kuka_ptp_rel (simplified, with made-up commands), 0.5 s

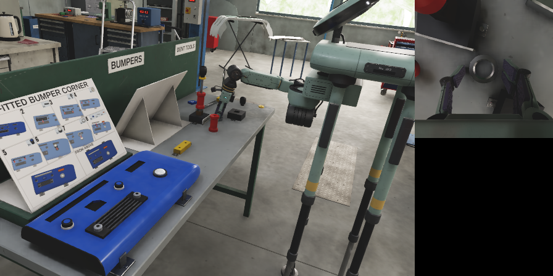R joints 86 90 -79 117 -89 86 16, 661 -185 23, 23 6 -97, 27 -96 0, 76. Torso joints 593. Base. Camera 93 1377 626, 34 -85 -41, -91 -40 9

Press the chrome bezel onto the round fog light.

PTP_REL {A1 0.08, A2 0.00, A3 0.02, A4 0.20, A5 0.00, A6 -0.01, A7 0.12}
GRIP(49.7)
